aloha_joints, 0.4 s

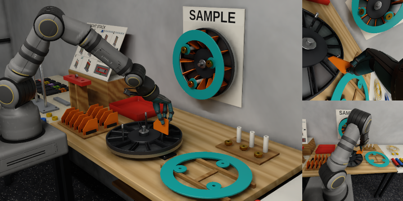R joints 58 29 25 107 19 12 -60, 483 -255 936, 0 -17 -99, 100 -1 0, 0, tips 13 32 105, 17 43 106, 3 45 106. Torso joints 576. Base. Camera -351 -1185 1430, 61 73 -31, 76 -65 -4
[1.014, 0.509, 0.441, 1.874, 0.337, 0.204, -1.044, 0.00, 0.013, 0.032, 0.105, 0.017, 0.043, 0.106, 0.003, 0.045, 0.106, 0.576, 0.000, 0.000, 0.000]

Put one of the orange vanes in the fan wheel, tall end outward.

[1.035, 0.602, 0.466, 1.885, 0.327, 0.106, -1.078, 0.00, 0.015, 0.041, 0.102, 0.018, 0.041, 0.104, 0.003, 0.043, 0.105, 0.576, 0.000, 0.000, 0.000]
